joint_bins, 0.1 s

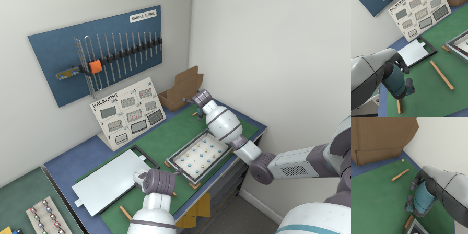R joints 39 8 1 90 -28 -102 58, 735 -390 915, -1 0 -100, 32 -95 -1, 6, tips 24 39 133, 26 78 135, 9 54 93. L joints 33 43 -35 126 23 -86 48, 576 184 950, 0 0 -100, -100 1 0, 6, tips 24 -39 133, 26 -77 135, 8 -54 93. Torso joints 550. Base. Camera 162 448 1783, 52 -54 -65, -71 -70 1

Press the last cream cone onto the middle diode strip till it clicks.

135 134 128 116 134 134 127 14 128 128 128 128 128 128 128 128 128 128 128 128 128 128 128 128 14 128 128 128 128 128 128 128 128 128 128 128 128 128
